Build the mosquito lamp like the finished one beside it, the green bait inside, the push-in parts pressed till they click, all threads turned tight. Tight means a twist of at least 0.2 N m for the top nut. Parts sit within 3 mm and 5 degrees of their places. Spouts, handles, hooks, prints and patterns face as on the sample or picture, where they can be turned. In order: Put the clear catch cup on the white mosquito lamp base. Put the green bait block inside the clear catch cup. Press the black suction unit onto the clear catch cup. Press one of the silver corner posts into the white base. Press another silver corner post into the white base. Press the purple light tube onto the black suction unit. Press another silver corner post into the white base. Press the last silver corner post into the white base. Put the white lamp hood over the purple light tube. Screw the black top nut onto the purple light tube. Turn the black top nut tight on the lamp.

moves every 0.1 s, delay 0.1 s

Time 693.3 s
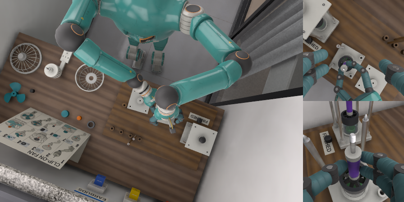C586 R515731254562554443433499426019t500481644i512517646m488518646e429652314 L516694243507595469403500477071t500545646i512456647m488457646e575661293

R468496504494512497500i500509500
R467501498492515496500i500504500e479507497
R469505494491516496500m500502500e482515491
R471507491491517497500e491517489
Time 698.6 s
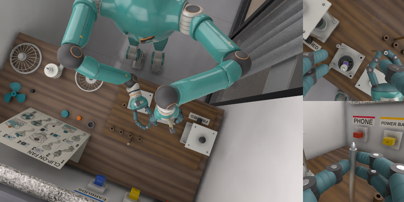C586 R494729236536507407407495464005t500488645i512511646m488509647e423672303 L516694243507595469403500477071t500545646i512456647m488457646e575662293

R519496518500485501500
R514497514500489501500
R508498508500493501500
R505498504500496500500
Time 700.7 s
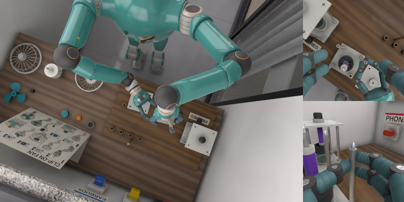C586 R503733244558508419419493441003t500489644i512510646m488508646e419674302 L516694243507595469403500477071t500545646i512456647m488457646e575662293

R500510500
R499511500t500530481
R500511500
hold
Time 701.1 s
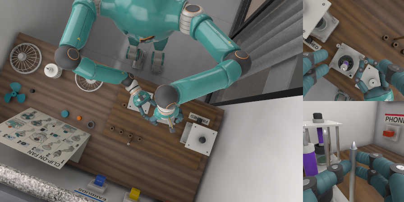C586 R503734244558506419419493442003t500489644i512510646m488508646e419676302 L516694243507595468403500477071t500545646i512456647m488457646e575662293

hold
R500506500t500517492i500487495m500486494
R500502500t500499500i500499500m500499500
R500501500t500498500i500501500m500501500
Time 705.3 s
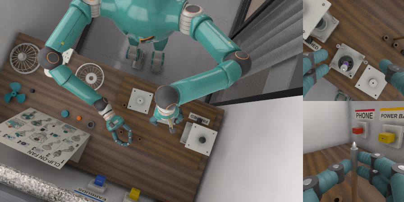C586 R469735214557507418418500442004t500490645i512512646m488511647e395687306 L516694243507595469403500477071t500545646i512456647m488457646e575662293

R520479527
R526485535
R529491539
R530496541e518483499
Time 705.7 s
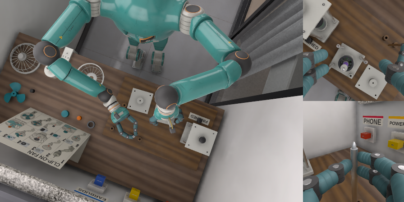C586 R478728226557507418418500442004t500490645i512512646m488511647e397679307 L516694243507595469403500477071t500545646i512456647m488457646e575662293

R531498541
R531499541
R531499541499499501500
R531499542
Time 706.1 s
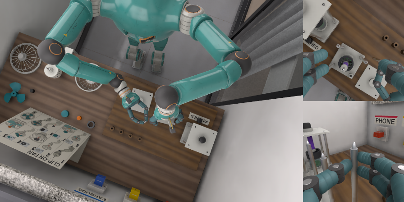C586 R493728246558507419419499442004t500490645i512512646m488511647e407672306 L516694243507595469403500477071t500545646i512456647m488457646e575662293

R531499541e531493495
R530499538
R527499535
R519500526
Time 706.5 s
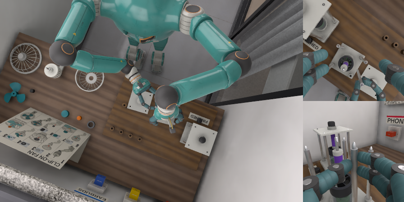C586 R504727261558507419419499442004t500490645i512512646m488511647e417670304 L516694243507595469403500477071t500545646i512456647m488457646e575662293

R512500517
R507500509
R504500504
hold
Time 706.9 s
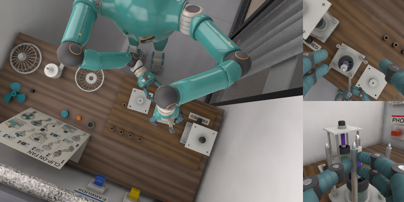C586 R509727267558507419419499442004t500490645i512512646m488511647e425670303 L516694243507595469403500477071t500545646i512456647m488457646e575662293

hold
hold
R499503500500500501500
R499507500500500502500
R499509500
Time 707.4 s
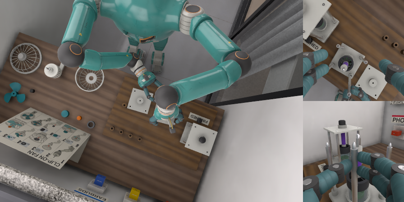C586 R509728267558507419419498442004t500490645i512512646m488511647e425670303 L516694243507595468403500477071t500545646i512456647m488457646e575662293

R500508500
R500505500
hold
hold
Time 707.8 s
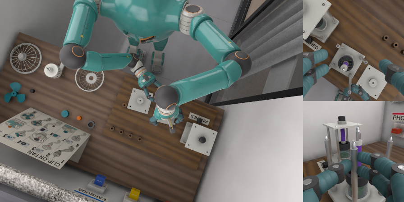C586 R509731267558508419419497442004t500490645i512512646m488511647e426672302 L516694243507595469403500477071t500545646i512456647m488457646e575662293

hold
R500503500t500518491i500486494m500483493
R500508500501500500500t500529482i500477489m500475487
R501511500t500532479i500474487m500472485
R500510500
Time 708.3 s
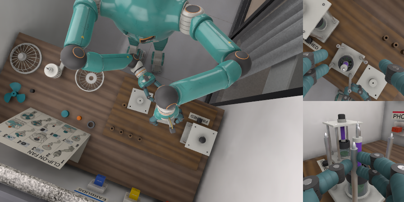C586 R509733267558508419419498442002t500491645i512511646m488510647e426675302 L516694243507595469403500477071t500545646i512456647m488457646e575662293

R500509500
R500510500
R500509500501500501500i500475486m500472484
hold
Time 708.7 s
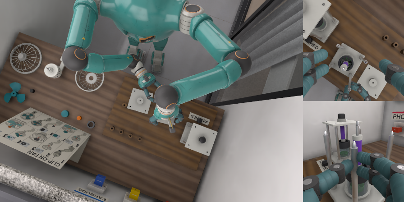C586 R509734267558506419419497442002t500492645i512512646m488510647e427676301 L516694243507595468403500477071t500545646i512456647m488457646e575662293

R500510501
hold
hold
R500505500t500525485i500481491m500479490 Lt500496500i500504500m500504500
R500501501t500509496i500493497m500492497 Lt500495500i500505500m500505500
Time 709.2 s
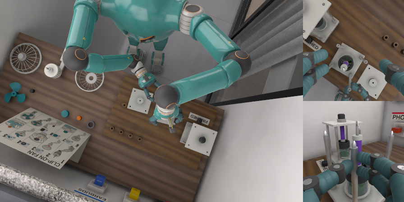C586 R509734267558506419419497442002t500492645i512512646m488510647e427676301 L516694243507595468403500477071t500545646i512456647m488457646e575662293

R500500501t500499500i500501500m500501500 Li500505500m500505500
R499500501t500498500i500502500m500502500 L500500500t500495500i500504500m500504500
R493499507t500497500i500503500m500503500 Lt500491499i500507500m500507500
R486497511t500496500i500503500m500503500 Lt500498500i500502500m500502500
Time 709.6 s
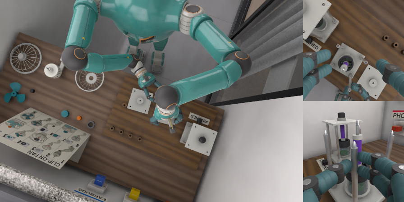C586 R509734267558508419419498442006t500489645i512514646m488513647e426675301 L516694243507595469403500477062t500540646i512461647m488462646e575662293

R474495501500501500500t500487500i500512500m500511499
R465496487t500479500i500519500m500519499 L499502501
R460497475500502499500t500473500i500526500m500525499 L495508503501499500500
R460497467500502499500t500478500m500522500 L490516507502498501500m500499500
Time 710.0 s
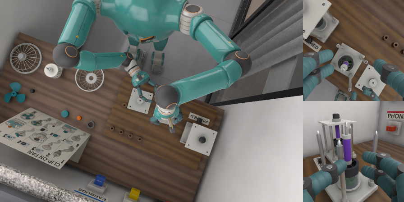C586 R497732266557508418418498443035t500474645i512527647m488525646e412672305 L515694243507595469403500477057t500538646i512464647m488464646e575662293

R461497464500502499500i500512500 L483526513504497501500
R461497464500502499500e458505514 L478534517505496502500
R461497464500503499500m500502500e460509514 L475539519505495502500
R461497463e462512515 L474541521506494502500
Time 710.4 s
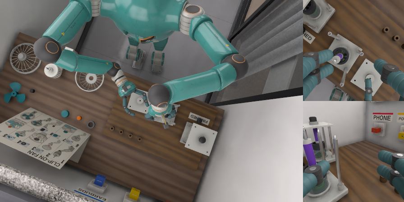C586 R480731251554507416416499445068t500457645i512542647m488543646e395674310 L508706249507596474404499472057t500538646i512463647m488463646e571665290

R461497464500502500500e466513515 L474541522506494503500
R461497465500502500500e473513513 L474541521506495503500
R463497466500502499500e480508511 L474542520506495503500
R467499469501502499500e485509508 L476544519506494503500
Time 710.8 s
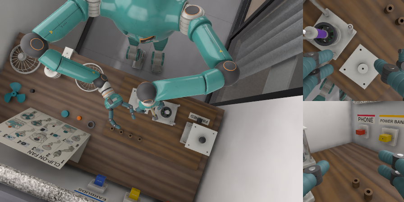C586 R463730236552507415415499448069t500456645i512543647m488543646e383678316 L496724259506598483407499464057t500538646i512463647m488463646e565670284

R475498477e491506505 L478545517506494503500
R484498485500501500500 L480546516506495502500
R492500492 L483545513506495502500
R497500496 L487543511505496502500
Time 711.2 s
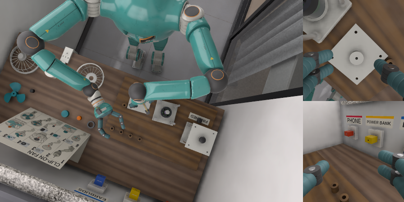C586 R453729227550507414414500450069t500456645i512543647m488543646e380680318 L487743266504600492410500456057t500538646i512463647m488463646e558678279

L491532507503497502500
L495520504502498502500
L497511503
L499506501
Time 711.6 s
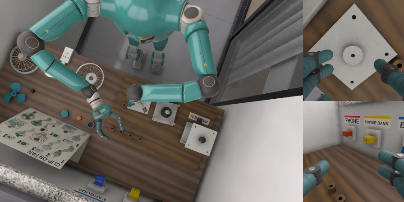C586 R452729226550507414414500450069t500456645i512543647m488543646e380680318 L483756269502600497412500452057t500538646i512463647m488463646e555684277

L500501500500500500500
hold
hold
hold
L500507500t500496500i500504500m500504500
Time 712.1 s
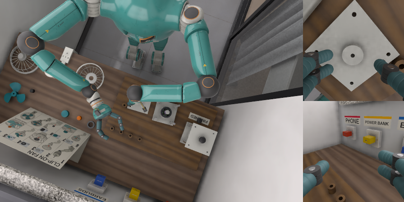C586 R452729226550507414414500450069t500456645i512543647m488543646e380680318 L483756269501600497412500452057t500538646i512463647m488463646e555684277

L500514500t500495500i500505500m500505500
L500517500t500495500i500505500
L500514500t500495500i500505500m500505500
L500508500t500495500i500505500m500505500e499501500
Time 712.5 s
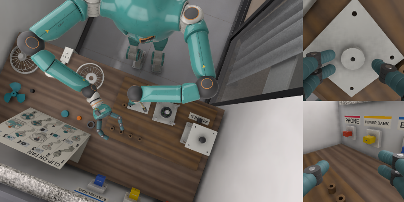C586 R452729226550507414414500450069t500456645i512543647m488543646e380680318 L483761269502600497412500452050t500534646i512467647m488467647e555687277

L500503500t500494500i500505500m500505500
Lt500494500i500505500m500505500
L499500500t500494500i500505500m500505500
Lt500494500i500505500m500505500
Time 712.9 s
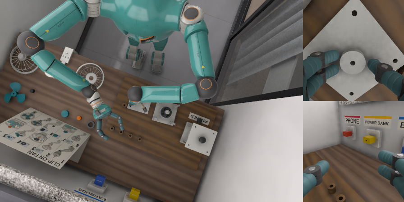C586 R452729226550507414414500450069t500456645i512543647m488543646e380680318 L483763269502600497412500452036t500527646i512473647m488473647e554687276

Lt500494500i500505500m500505500
Lt500497500i500505500m500505500
Lt500500499i500501500m500505500
Lt500492497i500506498m500504498
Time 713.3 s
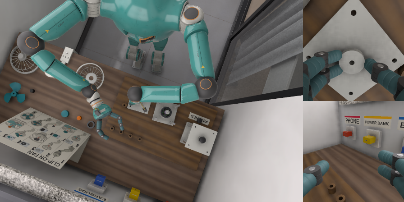C586 R452729226550507414414500450069t500456645i512543647m488543646e380680318 L483763269502600497412500452029t500524646i512477647m488478647e554687276

Lt500478491i500516494m500514495
Lt500466484i500525490m500523491
Lt500464481i500528488m500525489
L500498500t500466481m500525489
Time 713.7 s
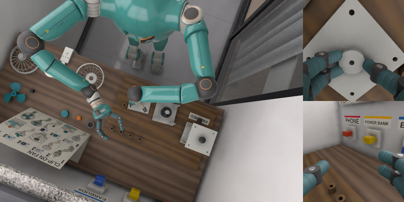C586 R452729226550507414414500450069t500456645i512543647m488543646e380680318 L483763269502600497412500452025t500520645i512477646m488480646e554687276

L500490500500499500500t500467482
L501480499500497500500i500529488
L501472498500491499500
L502468498500486499500
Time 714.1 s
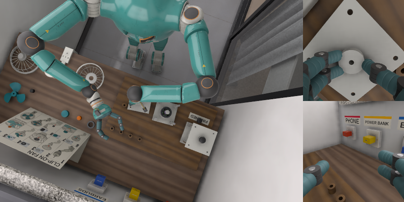C586 R452729226550507414414500450069t500456645i512543647m488543646e380680318 L483758269502600497414500449024t500520645i512477647m488480646e555685277

L502466498499483499500
L503467497499482498500
L503468497500481498500e496481506
L502468497500481498500e498480507
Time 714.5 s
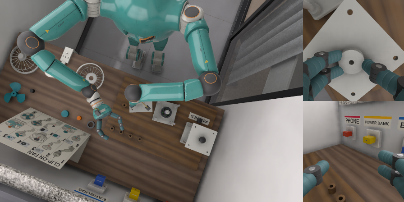C586 R452729226550507414414500450069t500456645i512543647m488543646e380680318 L485742267505600498432502426024t500520645i512477647m488480646e555676280

L502468497499481499500
L503469498499481499500
L503469497500481498500
L504470496500482498500
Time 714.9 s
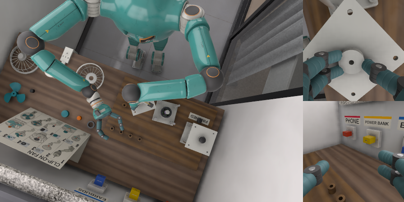C586 R452729226550507414414500450069t500456645i512543647m488543646e380680318 L486730267507600498453502412024t500520645i512477647m488480646e554671282

L505473495499482498500
L507475494499481499500
L509479492499481499500
L512482490500482498500
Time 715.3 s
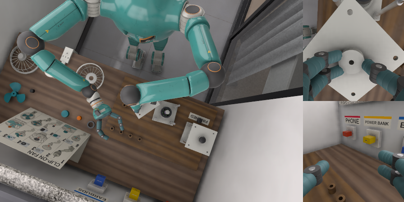C586 R452729226550507414414500450069t500456645i512543647m488543646e380680318 L488718265510600500479503402024t500520645i512477647m488480646e554665285

L514485488500482498500
L516488486499481498500
L519492484499481498500e507496504
L521495483499482498500e508497504
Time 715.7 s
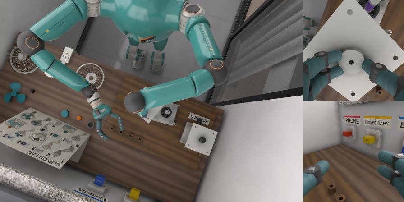C586 R452729226550507414414500450069t500456645i512543647m488543646e380680318 L496712258513599504510502400024t500520645i512477647m488480646e556662287

L522497481499482498500e509499503
L523499480499482499500
L523501481499483499500
L522502482500484498500
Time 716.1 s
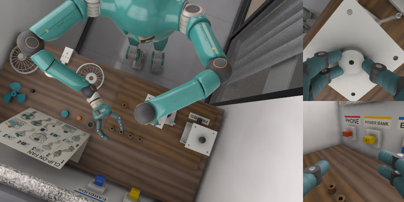C586 R452729226550507414414500450069t500456645i512543647m488543646e380680318 L504711251513599506533501405024t500520645i512477647m488480646e559662287

L516501487500488499500
L510501492499492499500
L505500496499496499500
L502499498
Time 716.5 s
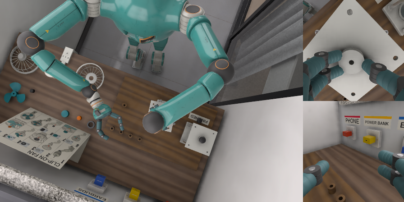C586 R452729226550507414414500450069t500456645i512543647m488543646e380680318 L510712246514599508547500412024t500520645i512477647m488480646e561664287

hold
L500500499500500500500
Lt500468483i500530487m500525489
L500500500
L500500501
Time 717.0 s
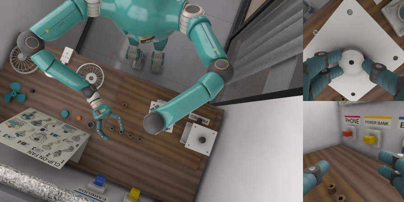C586 R452729226550507414414500450069t500456645i512543647m488543646e380680318 L511712246514599508548500412024t500520645i512477647m488480646e561664287

L504500504499501500500
L509500508498502500500
L514501511498502499500
L517501513497503499500
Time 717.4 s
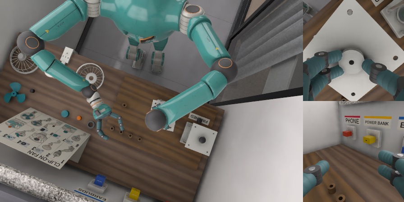C586 R452729226550507414414500450069t500456645i512543647m488543646e380680318 L514712249515599505546498411024t500520645i512477647m488480646e566663289

L514503510498503499500
L508505506499502499500
L503505503
hold
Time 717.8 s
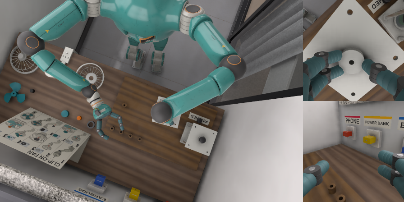C586 R452729226550507414414500450069t500456645i512543647m488543646e380680318 L518714252516599502543495410024t500520645i512477647m488480646e571663290

L500500500
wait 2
L500501500
L500503499
L500505500
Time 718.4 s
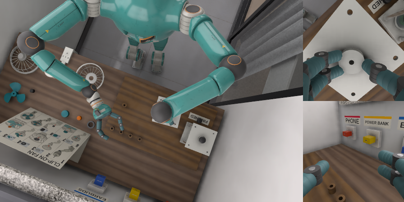C586 R452729226550507414414500450069t500456645i512543647m488543646e380680318 L518714252516599502543495410024t500520645i512477647m488480646e571663290

L499505500
L499504500
L499503500
L500503500
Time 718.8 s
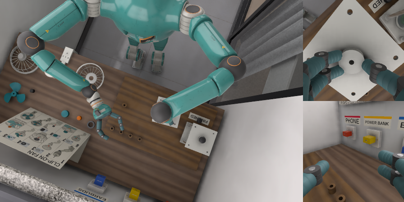C586 R452729226550507414414500450069t500456645i512543647m488543646e380680318 L518716252516599502543495410024t500520645i512477646m488480646e571664290

L500503500500500501500
L501503500501500503500
L501502500501500505500
L502503499501500506500
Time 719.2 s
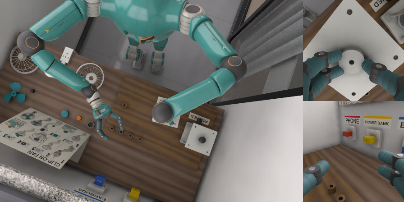C586 R452729226550507414414500450069t500456645i512543647m488543646e380680318 L518718252514599503543497410024t500520645i512477646m488480646e572665290

L502505499502500507500
L502506500502500506500
L501505500
L500505500500500502500
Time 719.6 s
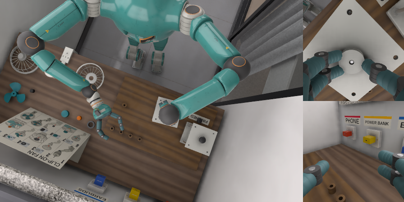C586 R452729226550507414414500450069t500456645i512543647m488543646e380680318 L519720251505600505544502410024t500520645i512477647m488480646e577667291

L500505500
L500504500
L500502500
hold
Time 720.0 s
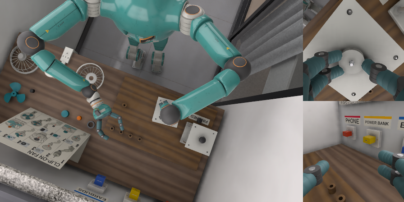C586 R452729226550507414414500450069t500456645i512543647m488543646e380680318 L519722251504600505543503410024t500520645i512477646m488480646e578668291

L500500500
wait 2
Lt500483494i500516495m500513496
Lt500501500i500501500m500501500
Lt500501500i500499500m500499500
Lt500502500i500497500m500497500
Lt500502500i500496500m500496500
Lt500508500i500492500m500492500
Lt500510500i500492500m500491500
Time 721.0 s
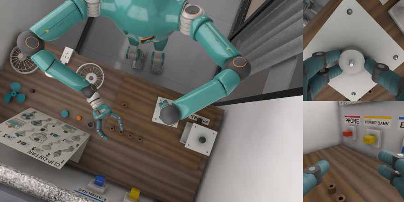C586 R452729226550507414414500450069t500456645i512543647m488543646e380680318 L519722251504600505544503410034t500525645i512472647m488475646e578668291

Lt500508500i500496500m500493500
hold
hold
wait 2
L501495500
